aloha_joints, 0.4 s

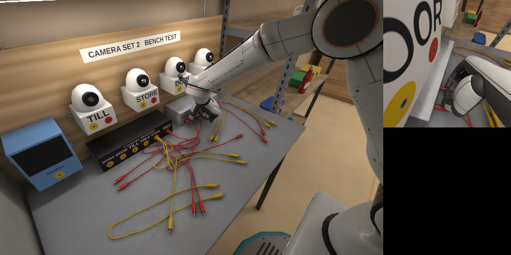R joints 3 33 97 -61 47 124, 739 -128 817, 40 12 -91, -7 -99 -16, 0, tips 22 52 155, 26 77 158, 9 64 89, -14 62 79, -31 60 72. Torso joints 438. Base. Camera 240 401 1344, 55 -55 -63, -71 -71 0
[0.045, 0.580, 1.693, -1.060, 0.819, 2.162, 0.00, 0.022, 0.052, 0.155, 0.026, 0.077, 0.158, 0.009, 0.064, 0.089, -0.014, 0.062, 0.079, -0.031, 0.060, 0.072, 0.438, 0.000, 0.000, 0.000]

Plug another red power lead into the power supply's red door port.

[0.047, 0.578, 1.697, -1.067, 0.807, 2.173, 0.00, 0.023, 0.056, 0.153, 0.027, 0.072, 0.156, 0.009, 0.064, 0.089, -0.014, 0.062, 0.078, -0.031, 0.060, 0.072, 0.438, 0.000, 0.000, 0.000]
